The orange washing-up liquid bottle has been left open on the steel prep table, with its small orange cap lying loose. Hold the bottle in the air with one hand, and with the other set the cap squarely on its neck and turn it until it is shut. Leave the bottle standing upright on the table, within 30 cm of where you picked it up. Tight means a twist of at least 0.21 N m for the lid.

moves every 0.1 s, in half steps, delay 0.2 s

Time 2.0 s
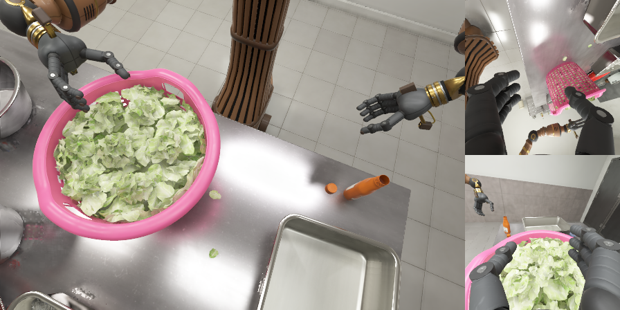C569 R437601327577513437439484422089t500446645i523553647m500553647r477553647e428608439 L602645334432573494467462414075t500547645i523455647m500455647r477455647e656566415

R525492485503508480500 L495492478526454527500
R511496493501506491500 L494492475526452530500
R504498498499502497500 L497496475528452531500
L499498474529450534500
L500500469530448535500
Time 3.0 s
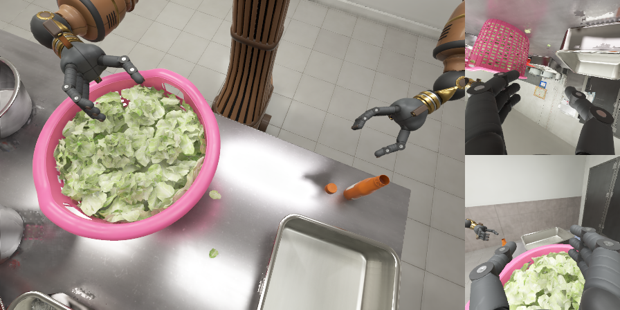C569 R444599322573500431431500427089t500446645i523553647m500553647r477553647e437613439 L600643319423540451561525424076t500548645i523454647m500454647r477454647e656577421

L505522468537440546500
L504524470537440546500
L502524471535442547500
L504522470530442546500
L503520472527444544500
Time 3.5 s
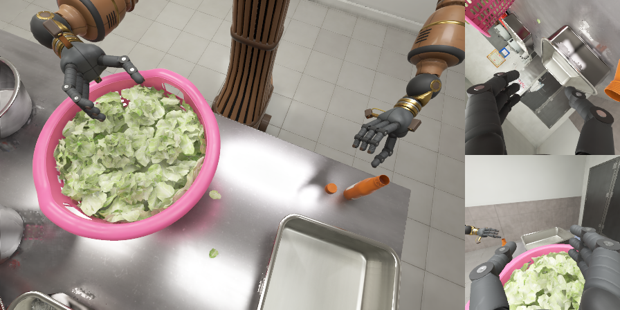C569 R444599322573500431431500427089t500446645i523553647m500553647r477553647e437613439 L602649309443532425566572480076t500548645i523454647m500454647r477454647e653589427

L503516476524450538500
L503510480518460532500
L505506484512466526500
L505504484512466526500
L509504482514456534500
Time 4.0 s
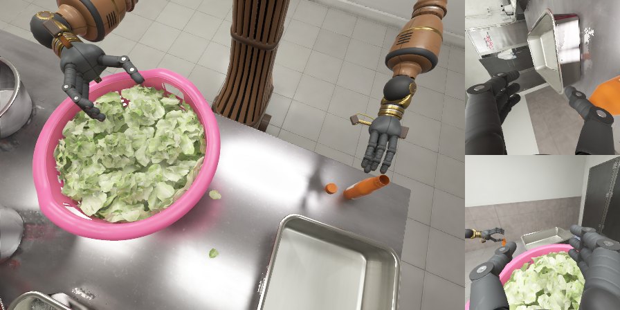C569 R444599322573500431431500427089t500446645i523553647m500553647r477553647e437613439 L604654302468534412535591523076t500548645i523454647m500454647r477454647e647601430

L512506479516446543500
L515502479516440547500
L516502482517436550500
L520502486516434552500
L525502489514434550500
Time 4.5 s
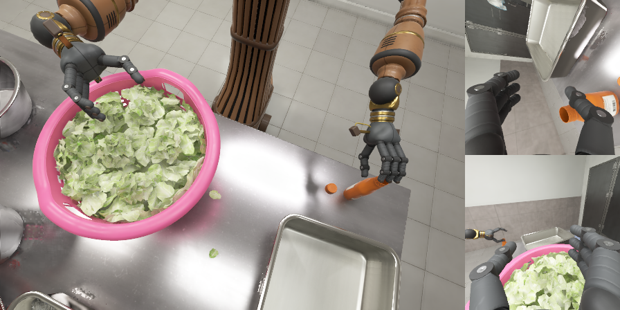C569 R444599322573500431431500427089t500446645i523553647m500553647r477553647e437613439 L608655297498541409484590540076t500548645i523454647m500454647r477454647e639610429

L526504495515436549500
L526508499517436550500
L524510503518436548500
L524512507519436549500
L524514510523438551500
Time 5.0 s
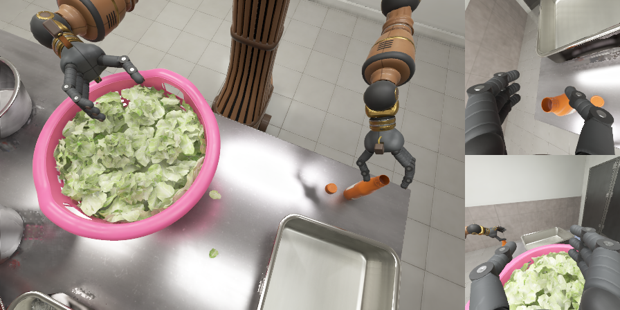C569 R444599322573500431431500427089t500446645i523553647m500553647r477553647e437613439 L615657296526560424424561522076t500548645i523454647m500454647r477454647e629616421

L523514512524440552500
L522510513524446550500
L519504514524454545500
L516500512519462537500
L511496509515472530500
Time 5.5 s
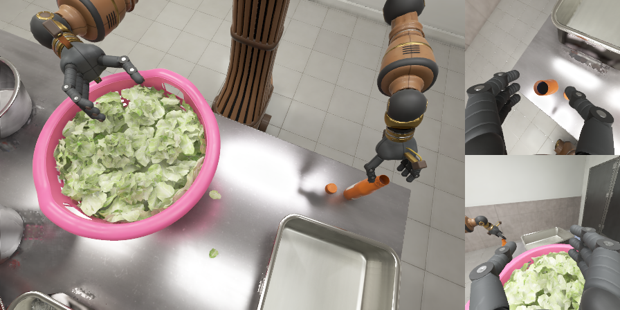C569 R444599322573500431431500427089t500446645i523553647m500553647r477553647e437613439 L620661299527584452404522485076t500548645i523454647m500454647r477454647e626613410

L509494505510482522500
L505496503506490513500
L502498501503496507500
hold
hold
